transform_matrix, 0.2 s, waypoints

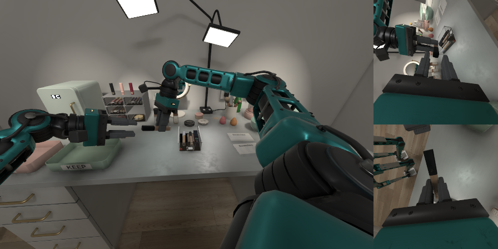R 455 -320 160, 8 32 -95, 97 -24 0, 17. L 475 -217 193, -22 -91 -34, 8 33 -94, 30. Camera 99 -69 403, 58 -66 -48, -75 -66 0
right matrix: 0.230 0.970 0.080 0.455 0.917 -0.243 0.316 -0.320 0.326 0.001 -0.945 0.160; gripper: 0.017
left matrix: -0.973 0.076 -0.216 0.475 0.229 0.334 -0.914 -0.217 0.003 -0.939 -0.343 0.193; gripper: 0.030

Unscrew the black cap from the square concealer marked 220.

right matrix: 0.212 0.974 0.075 0.462 0.915 -0.225 0.335 -0.279 0.343 -0.002 -0.939 0.175; gripper: 0.011
left matrix: -0.974 0.076 -0.216 0.476 0.229 0.335 -0.914 -0.217 0.003 -0.939 -0.343 0.193
